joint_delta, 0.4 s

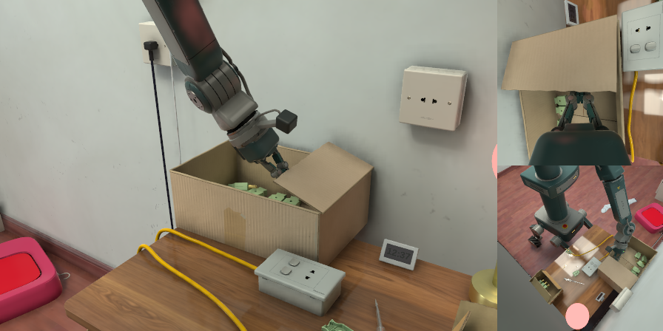R joints 8 73 77 -72 34 -21, 622 -187 125, 19 -56 -81, -94 14 -32, 0. Camera -26 -467 476, 80 44 -41, 47 -88 -3

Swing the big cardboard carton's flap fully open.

R537435537579464384501
